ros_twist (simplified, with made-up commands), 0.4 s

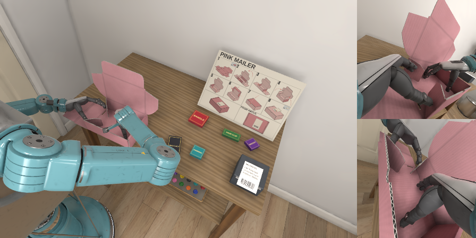R 455 -108 15, 3 2 -100, 67 74 4, 96, tips 15 -10 124, 21 106 124, 4 105 126. L 436 31 47, -4 -94 -33, -99 8 -12, 93, tips 17 7 124, 21 -101 126, 4 -101 125. Base. Camera -13 -574 841, 60 24 -76, 46 -88 8

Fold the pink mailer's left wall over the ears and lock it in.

right_twist: {linear: {x: 0.000, y: 0.000, z: 0.000}, angular: {x: 0.00, y: 0.00, z: 0.00}}
right_gripper: {position: 0.086}
right_thumb: {thumb_x: 0.000, thumb_y: 0.000, thumb_z: 0.000}
right_index: {index_x: 0.000, index_y: 0.000, index_z: 0.000}
right_middle: {middle_x: 0.000, middle_y: 0.003, middle_z: -0.003}
left_twist: {linear: {x: -0.116, y: 0.148, z: 0.003}, angular: {x: -0.12, y: 0.05, z: 0.06}}
left_gripper: {position: 0.088}
left_thumb: {thumb_x: -0.005, thumb_y: -0.004, thumb_z: -0.003}
left_index: {index_x: 0.000, index_y: 0.001, index_z: -0.001}
left_middle: {middle_x: 0.000, middle_y: 0.009, middle_z: 0.001}
cmd_vel: {linear: {x: 0.000, y: 0.000}, angular: {z: 0.000}}
